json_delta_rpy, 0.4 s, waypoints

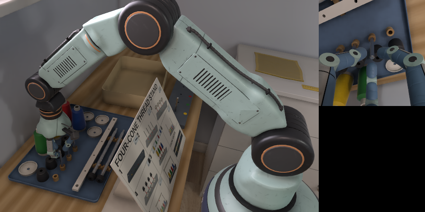R 573 -20 106, 0 0 -100, 76 65 0, 20, tips 0 -18 147, 16 9 146, -16 9 146. Base. Camera 185 462 751, 13 -78 -61, -96 -24 10

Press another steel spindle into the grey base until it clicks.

{"arm": {"position": {"x": 0.6, "y": 0.0, "z": -40.6}, "rotation": {"roll": 0.0, "pitch": -0.1, "yaw": 0.0}, "index": {"index_x": 0.1, "index_y": 0.1, "index_z": 0.3}, "middle": {"middle_x": 0.0, "middle_y": -0.1, "middle_z": 0.0}}, "base": {"forward": 0.0, "left": 0.1, "turn_left": 0.0}}
